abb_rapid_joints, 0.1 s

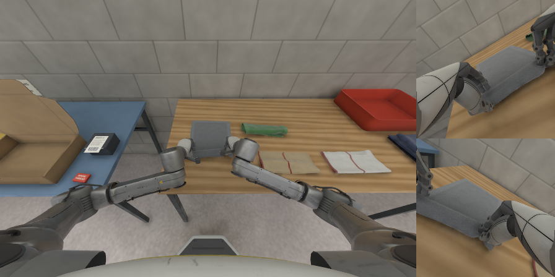R joints 26 34 -54 118 5 -77 71, 571 -99 32, 8 14 -99, 100 2 8, 0, tips 17 42 135, 27 57 137, 7 58 134, -11 49 129. L joints 28 37 -63 121 -5 -77 81, 555 83 44, 20 -14 -97, -98 1 -21, 30, tips 15 -27 134, 25 -74 135, 7 -74 135, -11 -74 132. Torso joints 747. Base. Head 0 49. Camera 133 0 643, 66 0 -75, 0 -100 0
T_ROB_R: MoveAbsJ [25.8,34.2,-54.3,118.2,5.1,-77.2,70.8], vmax, fine, tool0;
T_ROB_R: g_MoveTo 0.0;
T_ROB_R: Set_thumb [17.0,42.0,135.3];
T_ROB_R: Set_index [26.6,56.9,136.6];
T_ROB_R: Set_middle [7.2,57.9,133.7];
T_ROB_R: Set_ring [-11.1,48.7,129.1];
T_ROB_L: MoveAbsJ [27.6,36.7,-63.0,121.2,-5.4,-77.0,80.6], vmax, fine, tool0;
T_ROB_L: g_MoveTo 30.4;
T_ROB_L: Set_thumb [14.7,-27.1,134.5];
T_ROB_L: Set_index [24.7,-73.7,134.9];
T_ROB_L: Set_middle [6.5,-73.8,135.1];
T_ROB_L: Set_ring [-11.5,-74.1,131.7];
Set_torso [747.2];
Set_base [0.0,0.0,0.0];
Set_head [0.1,48.6];

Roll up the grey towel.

T_ROB_R: MoveAbsJ [25.7,34.2,-54.3,118.1,5.0,-77.1,70.8], vmax, fine, tool0;
T_ROB_R: Set_thumb [21.9,80.3,116.3];
T_ROB_R: Set_index [19.3,32.7,125.5];
T_ROB_R: Set_middle [5.9,50.5,130.5];
T_ROB_R: Set_ring [-11.1,48.8,129.2];
T_ROB_L: MoveAbsJ [26.9,36.3,-63.6,120.1,-5.5,-76.2,80.9], vmax, fine, tool0;
T_ROB_L: Set_thumb [14.6,-27.1,134.5];
T_ROB_L: Set_index [25.2,-74.3,135.3];
T_ROB_L: Set_ring [-11.5,-74.3,131.9];
Set_base [-0.2,0.0,0.0];
